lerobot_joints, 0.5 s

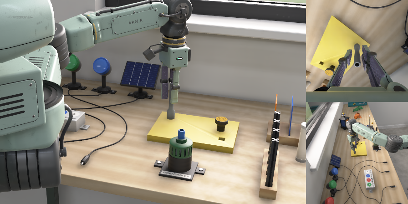R joints -65 101 85 73 -99 -98 8, 763 288 92, 0 0 -100, 28 96 0, 28. Torso joints 573. Base. Camera 16 -612 576, 55 73 -40, 80 -60 2
{"j1.pos": -65.2, "j2.pos": 101.2, "j3.pos": 85.4, "j4.pos": 72.5, "j5.pos": -99.3, "j6.pos": -97.7, "j7.pos": 8.1, "grip.pos": 24, "t1.pos": 572.6, "forward.pos": 0.0, "left.pos": 0.0, "turn_left.pos": 0.0}

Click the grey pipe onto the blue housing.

{"j1.pos": -65.6, "j2.pos": 99.4, "j3.pos": 86.0, "j4.pos": 73.7, "j5.pos": -97.8, "j6.pos": -96.4, "j7.pos": 7.6, "grip.pos": 24, "t1.pos": 572.5, "forward.pos": 0.1, "left.pos": 0.0, "turn_left.pos": 0.0}
